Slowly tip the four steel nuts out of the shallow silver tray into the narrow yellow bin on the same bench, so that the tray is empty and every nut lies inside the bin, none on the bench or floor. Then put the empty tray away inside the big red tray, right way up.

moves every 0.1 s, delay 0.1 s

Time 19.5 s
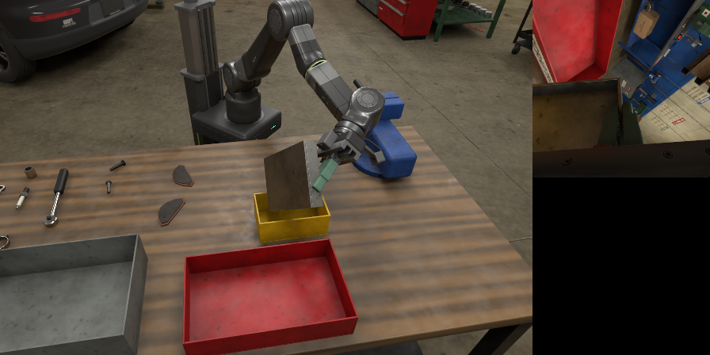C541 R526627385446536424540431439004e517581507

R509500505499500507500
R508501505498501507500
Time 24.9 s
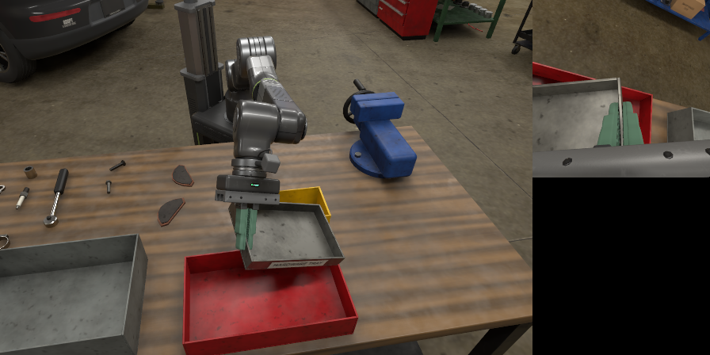C541 R490636351495573431413463467004e494598485

R484541489498504481500
R484540489498504481500
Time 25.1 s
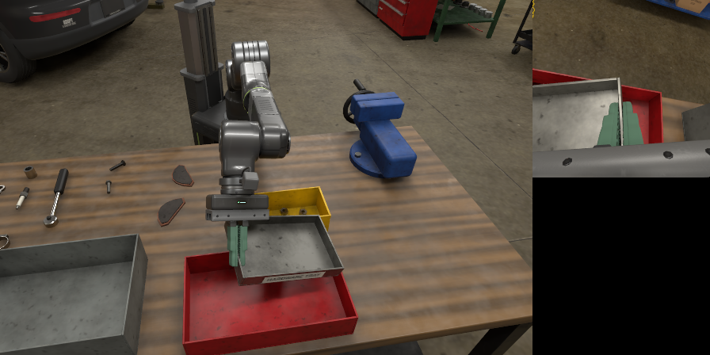C541 R487645348502572430408474471004e490600483

R484535490499503483500
R487527491499503485500
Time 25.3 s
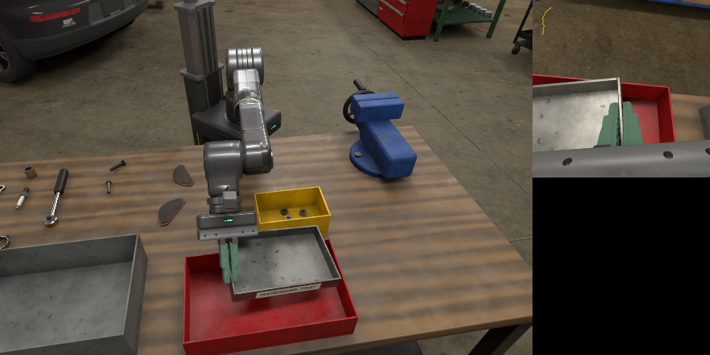C541 R483654346509570429404487474004e486603480

R491516494499502490500
R495507498499501494500
